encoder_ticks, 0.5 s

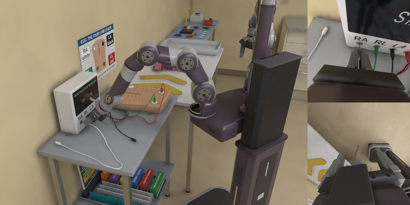R joints 43 9 11 106 0 46 38, 339 -451 211, 10 -9 -99, -98 -16 -8, 94. L joints 53 29 39 81 142 18 26, 429 613 62, 56 44 -70, 62 -79 0, 10. Torso joints 697. Base. Camera -763 977 805, 74 -48 -47, -54 -84 -1
2541,2153,2175,3249,2048,2576,2475,94,2654,2382,2495,2967,3659,2248,2349,10,697,0,0,2048

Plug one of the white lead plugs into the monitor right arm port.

2540,2153,2175,3249,2047,2577,2476,94,2652,2401,2478,2954,3645,2240,2366,0,697,0,0,2048
